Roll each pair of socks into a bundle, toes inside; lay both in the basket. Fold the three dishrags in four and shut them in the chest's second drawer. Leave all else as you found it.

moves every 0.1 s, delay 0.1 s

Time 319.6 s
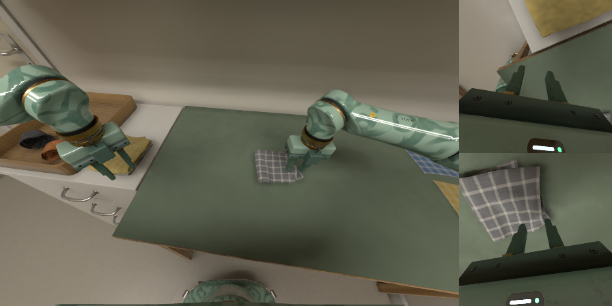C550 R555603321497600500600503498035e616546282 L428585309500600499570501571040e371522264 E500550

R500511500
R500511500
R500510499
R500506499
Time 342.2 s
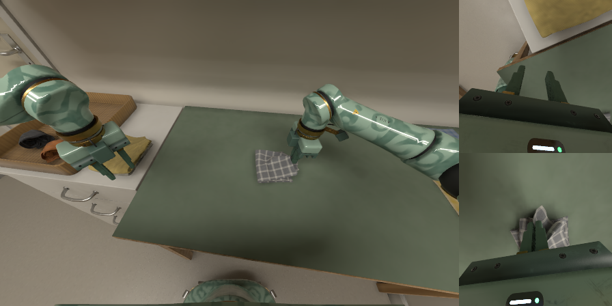C550 R556603331500600499498499400003e611555285 L428585309500600499570501571040e371522264 E500550

hold
hold
R494493499500500498500
R487487499500500496500
R483483500500500495500
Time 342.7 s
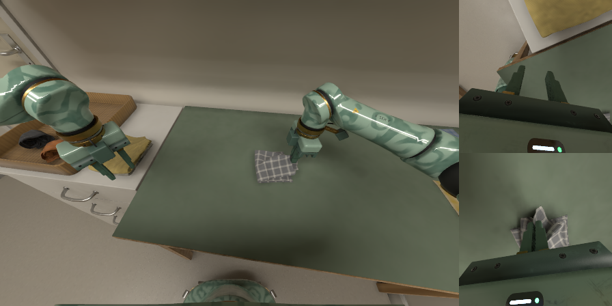C550 R555603331500600499498499400003e610554286 L428585309500600499570501571040e371522264 E500550

R483483500500500496500
R484483499500500496500
R484484499500500496500e486481513
R481486499500500496500e483481514
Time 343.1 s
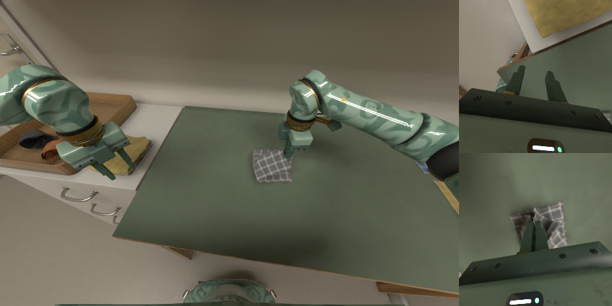C550 R548596331507600499498499400003e604549292 L428585309500600499570501571040e371522264 E500550

R479488499500500495500e479481515
R478490499500500494500e477482515
R479490499500500494500e475483514
R479490499500500495500e475486512
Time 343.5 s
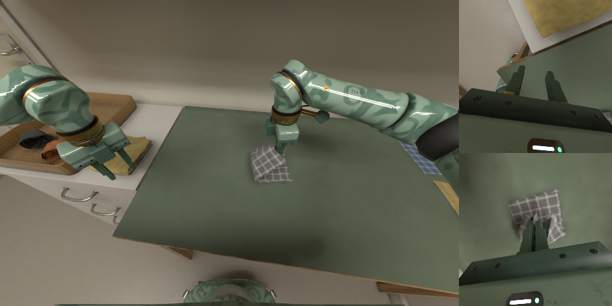C550 R540591332514599499498500400003e596541298 L428585309500600499570501571040e371522264 E500550

R478490499500500495500e475485510
R478495499500500496500e475486509
R478500499500500497500
R479502499500500498500
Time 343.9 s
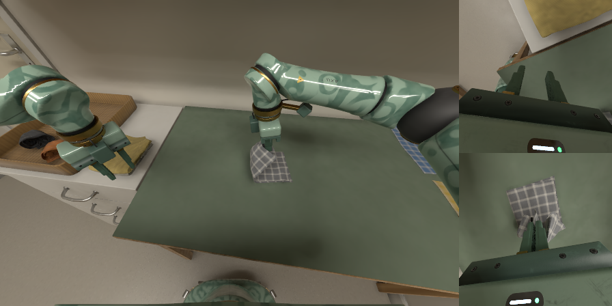C550 R531587332522598499497500400003e585535303 L428585309500600499570501571040e371522264 E500550

R478503499500500498500
R478503499500500498500
R480503499500500498500
R487501499
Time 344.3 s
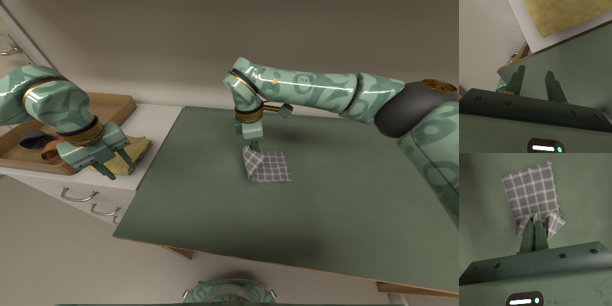C550 R522589331525597499497499400003e575534305 L428585309500600499570501571040e371522264 E500550

hold
hold
hold
hold
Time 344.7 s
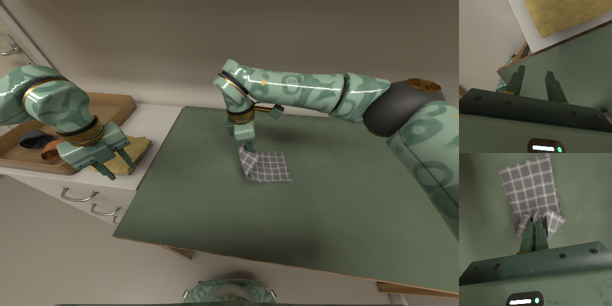C550 R518589331526597499497500400003e571534306 L428585309500600499570501571040e371522264 E500550

R508502500500500501500
R517503499501500503500
R521504499501500504500
R521504499500500504500
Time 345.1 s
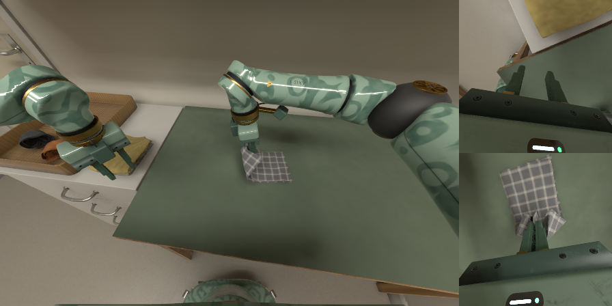C550 R522590331524597500497500400003e576535305 L428585309500600499570501571040e372522264 E500550

R520504500500500504500
R520505499500500504500
R519507499500500504500
R518508499500500504500
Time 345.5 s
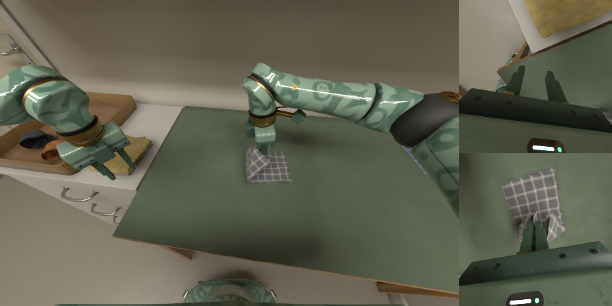C550 R530592331518598500498501400003e586538302 L428585309500600499570501571040e371522264 E500550

R517509499500500505500
R518509499500500505500
R518509500500500505500
R517508500500500505500
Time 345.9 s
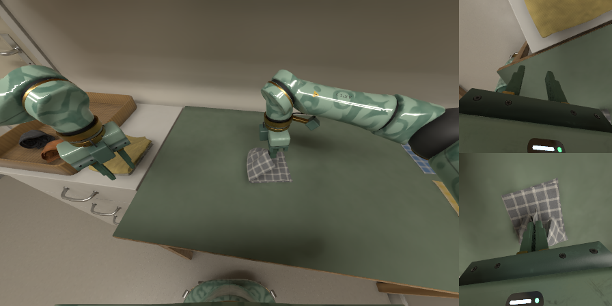C550 R538596331511599500497500400003e596543298 L428585309500600499570501571040e371522264 E500550

R516510499500500504500
R514511499500500503500
R512512499500500503500
R512512500500500503500
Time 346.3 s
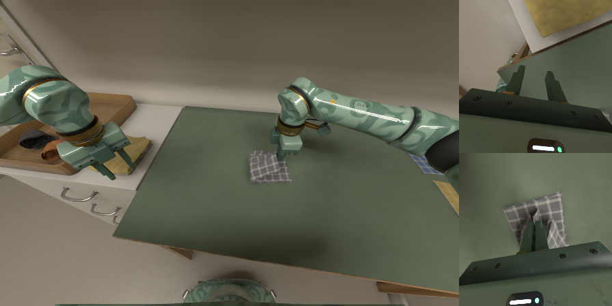C550 R544600331505600500498500400003e603546293 L428585309500600499570501571040e371522264 E500550

R513512500500500503500
R512512500500500503500
R508507499501500502500
hold
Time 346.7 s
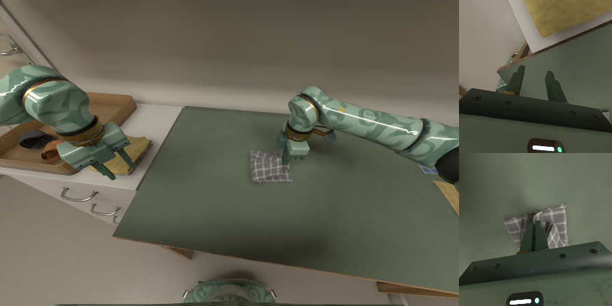C550 R549605331501600500498500400003e608550289 L428585309500600499570501571040e371522264 E500550

hold
hold
R501502500
R503505499499500500500
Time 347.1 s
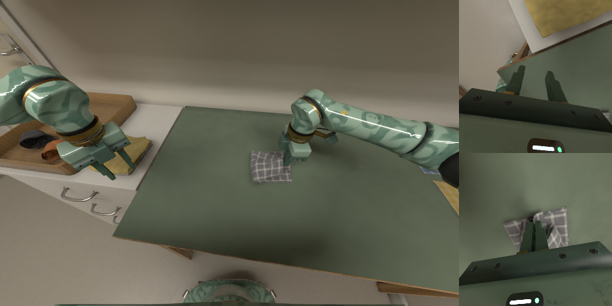C550 R550606331500600501498501400003e609550288 L428585309500600499570501571040e371522264 E500550

R504507499
R503507499
hold
hold
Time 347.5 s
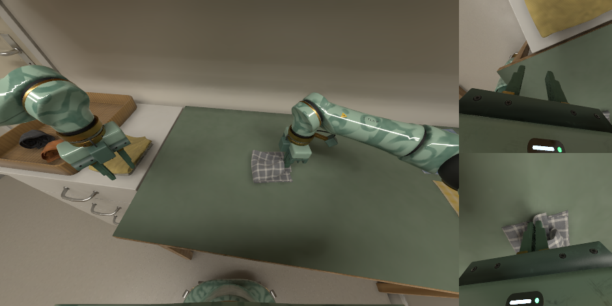C550 R551609330500600500498500400003e609551288 L428585309500600499570501571040e371522264 E500550

hold
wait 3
R501500499
R501501499
R500501500
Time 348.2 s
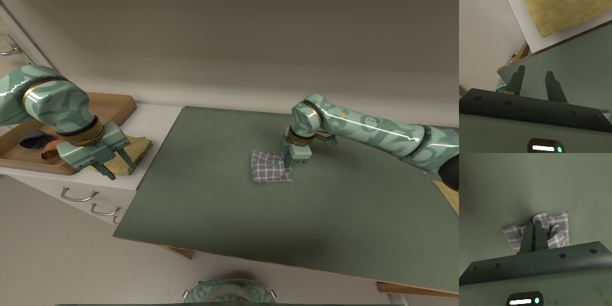C550 R552609330500600500498500400003e609552287 L428585309500600499570501571040e371522264 E500550

R500501500
R500501500
R500501500500500500510
R500500500500500500505
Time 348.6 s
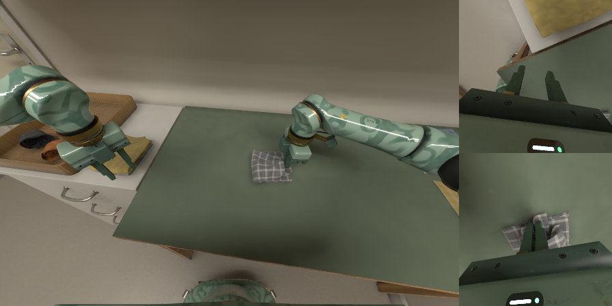C550 R552609330500600500498500400003e609552287 L428585309500600499570501571040e371522264 E500550

R500499500500500500507
R500500499
hold
hold
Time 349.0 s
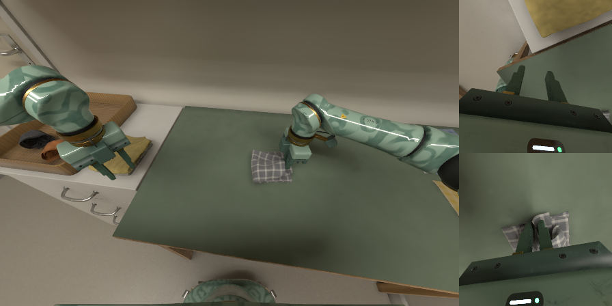C550 R552609330500600500498500400012e609552287 L428585309500600499570501571040e371522264 E500550

R500501500500500500507
hold
R500501500500500500506
hold
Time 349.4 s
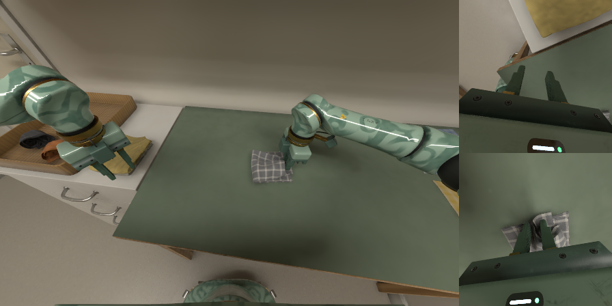C550 R552609330500600500498500400025e609552287 L428585309500600499570501571040e371522264 E500550

R500500500500500500507
hold
R500501500500500500506
hold
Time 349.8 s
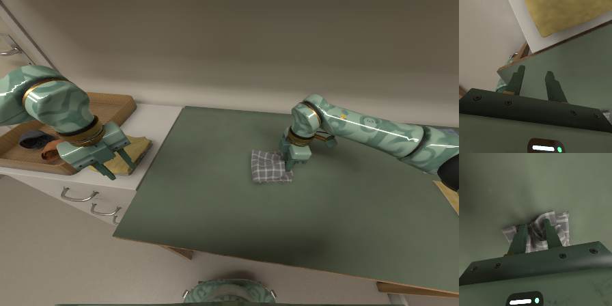C550 R552609330500600500498500400038e609552287 L428585309500600499570501571040e371522264 E500550

R500501499500500500507
hold
R500500500500500500507
hold
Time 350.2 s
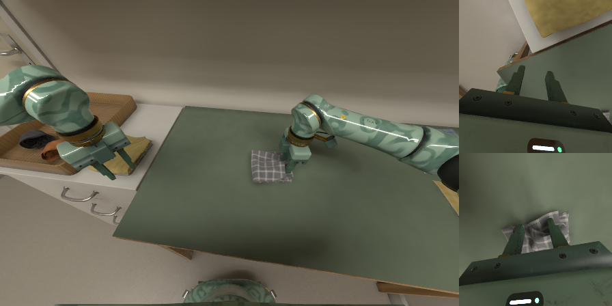C550 R552610330500600500498500400051e609552287 L428585309500600499570501571040e371522264 E500550

R500501500500500500506
hold
R501501499500500500507
hold
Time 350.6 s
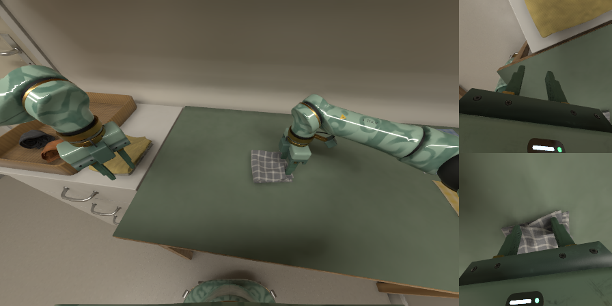C550 R552610330500600500498500400064e609552287 L428585309500600499570501571040e371522264 E500550

R500501500
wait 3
R501490499
R502479499
R505473500
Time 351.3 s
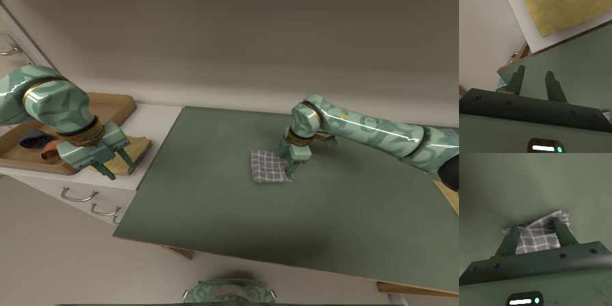C550 R552608330500600500498500400064e609551287 L428585309500600499570501571040e371522264 E500550

R508472500
R510472500
R509475500
R505484499
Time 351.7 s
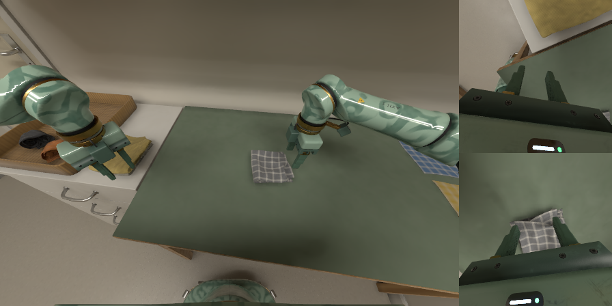C550 R555597330500600500498500400064e612545287 L428585309500600499570501571040e371522264 E500550

R502494499
hold
hold
hold
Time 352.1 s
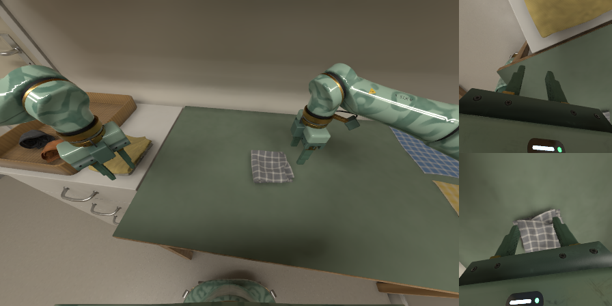C550 R556593330500600500498500400064e613543286 L428585309500600499570501571040e371522264 E500550

R494499496500497500497 L513501508500493500500
R488499492500493500494 L527502517500485500500
R486500490500492500500 L534503522500482500500
R486500490500492500497 L533502522500481500497
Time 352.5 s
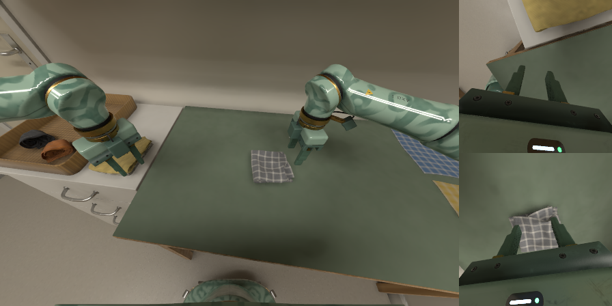C550 R553593328500600500504500400058e612543287 L435586314500600499560501580040e375521270 E500550

R486499489500492500500 L532502521500481500500
R485499489500492500497 L533502521500481500500
R486499490500492500500 L533503521501482500500
R486499490500492501497 L533503522501482500500
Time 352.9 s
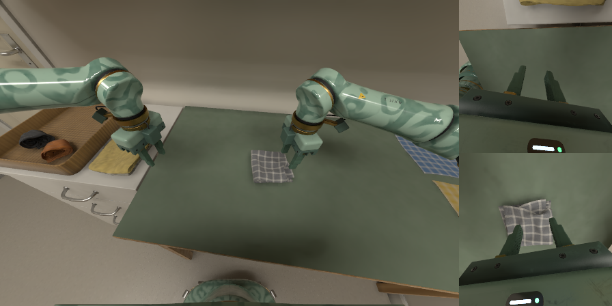C550 R547593324500600500515500401052e609543289 L449587323500600499536501593037e386521284 E500550

R486499489500492501500 L532502521501481500500
R486499489500492500497 L532502521500481500500
R485499489500491500500 L533502522500481500500
R485499490500491500497 L533503522501482500500
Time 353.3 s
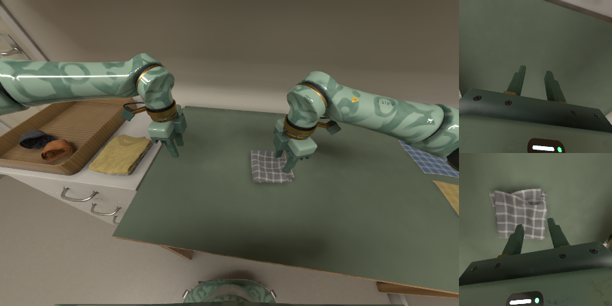C550 R541593320500600500527500404046e607543291 L462588332500600499510501600037e399522294 E500550

R486499490500492500500 L532503521501482500500
R486499489500492500497 L532502521501482500497
R486499489500492500500 L533502522501481500500
R485499490500492500497 L533503522501481500500
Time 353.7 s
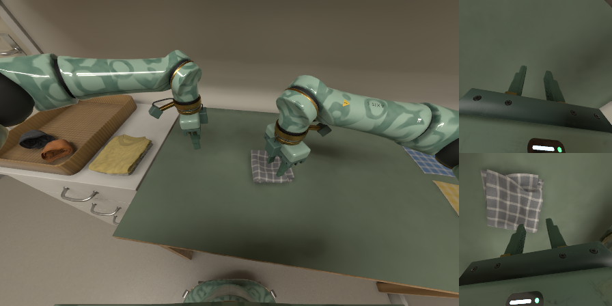C550 R535592316500600500539500408040e603543294 L476589341500600499483501599034e413525302 E500550

R485499490500492500500 L532503522501482500500
R485499489500492501497 L532502522501482500500
R486499489500492501500 L532502521501482500500
R487499490500492500500 L530502520501483500500
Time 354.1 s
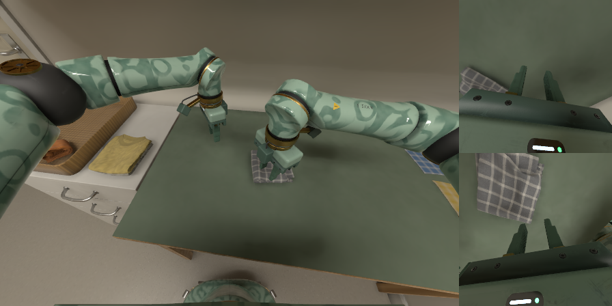C550 R528592312500600500549500413034e599543296 L490591350500600499457500590034e430528306 E500550

R492499494 L518502513501489500500
L506501505
L500499501
hold
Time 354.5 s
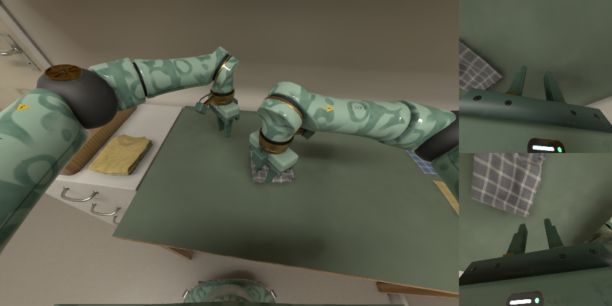C550 R525592310500600500554500416034e596543298 L497591354500600500446500584034e442530307 E500550

B500499499
B501495494
B502488483
L501499500500500500500 B503479470
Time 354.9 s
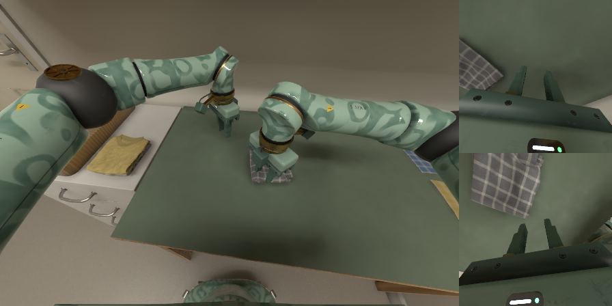C550 R526592310500600500554500416034e596543298 L497591355500600500446500584034e441530306 E500550

B504470459
B505462448
L502500499 B505456439
B505450431
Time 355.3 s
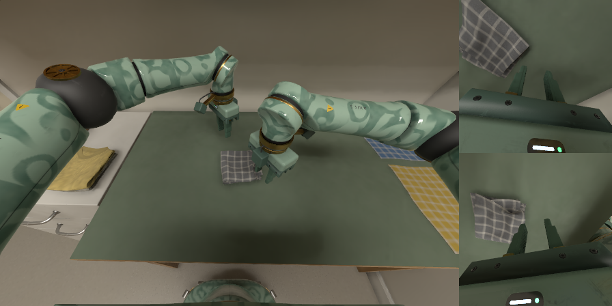C550 R526592310500600500554500416034e592543299 L497591355500600500446500584034e437530305 E500550

B506446426
B506444422
B506442419
B505441419
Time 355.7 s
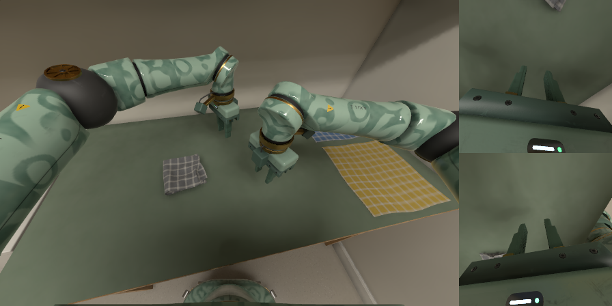C550 R525592310500600500554500416034e590543300 L497591354500600500446500584034e436530304 E500550

B505443422
B505447427
B505453434
B505459443
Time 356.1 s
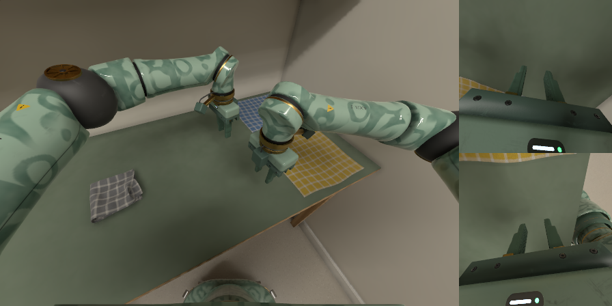C550 R525592310500600500554500416034e591543299 L496591354500600500446500584034e436530305 E500550

B505465453
B504473463
B503482474
B501491487
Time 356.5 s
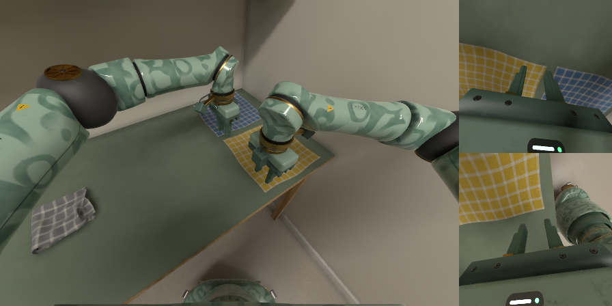C550 R525592310500600500554500416034e593543298 L496591354500600500446500584034e439530306 E500550

hold
hold
hold
hold
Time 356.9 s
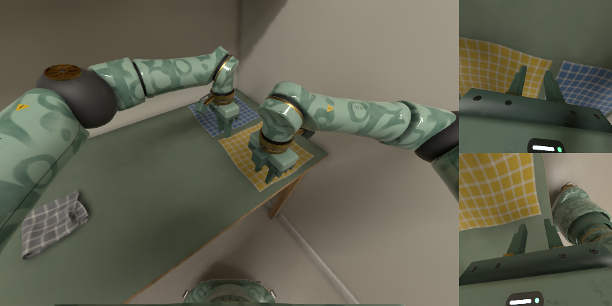C550 R525592310500600500554500416034e596543298 L497591355500600500446500584034e442530307 E500550

hold
hold
R498512504 L500512504
R497525508500499500497 L501525510500499500497
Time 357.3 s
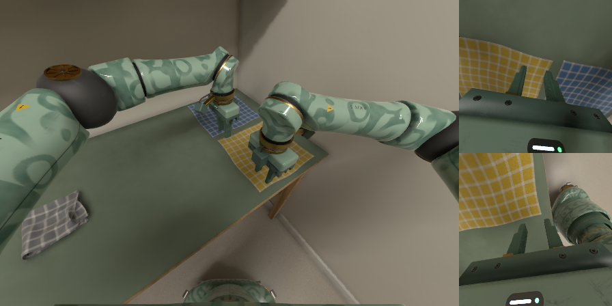C550 R525592310500600500554500416034e596543298 L497592355500600500446500584034e442530307 E500550

R497532511 L501533513
R497530510 L500530512500499500500
R498521505501499500500 L500521506
R499512501 L501513502
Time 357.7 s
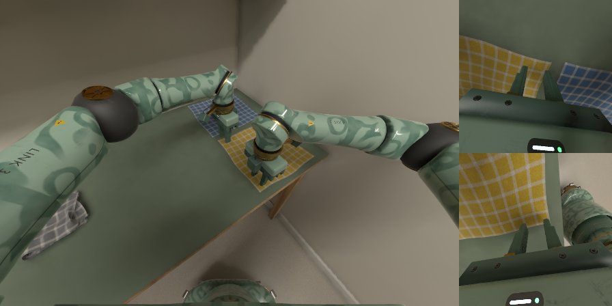C550 R524605314500600499555499416031e594549297 L497604359500600499445501583031e448537306 E500550

R500508500 L500509500
R500508500 L500508499
hold
R500501499 L500501500
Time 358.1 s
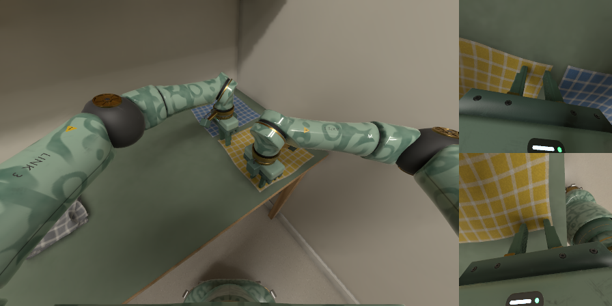C550 R524609315501600500555500417031e594552297 L497608360500600500445500583031e450541306 E500550

hold
hold
hold
R500501500500500501500 L502501497
R500503500 L503502495
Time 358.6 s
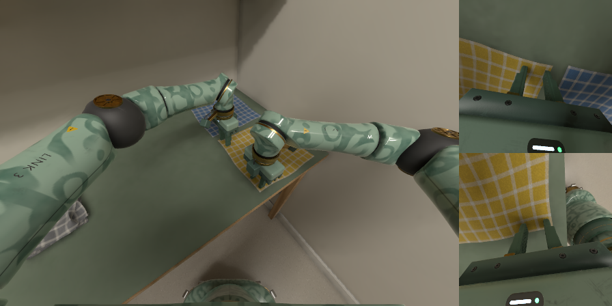C550 R524609314500600500555500417031e594552297 L497608360500600500445500583031e450541306 E500550

R500503500 L502503496501500501500
R500503499 L501503498
R500503499
R500503499 L501502498
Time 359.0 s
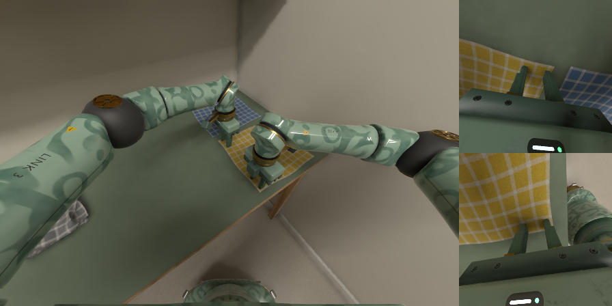C550 R524610315500600500555500417031e594553297 L498609359499600501445499583032e449541306 E500550

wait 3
L501503498
hold
R500502499499501500496 L501502498499500499496
R499502500
R499502501500500500495 L501502497499500500495
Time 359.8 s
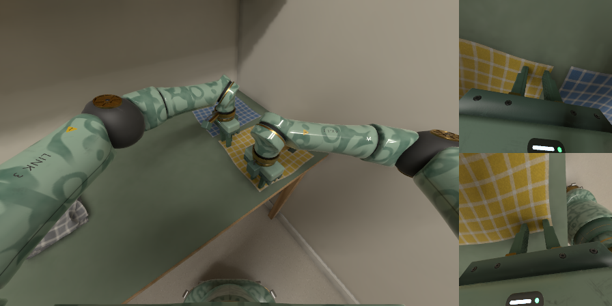C550 R524610315500600500555500416028e594553297 L498609359500600501445499583028e449541306 E500550

R499502502 L502503497
R499503501500500501496 L502503496499500500496
R498502502 L502502496
R498502502500500500495 L502502496499500499495
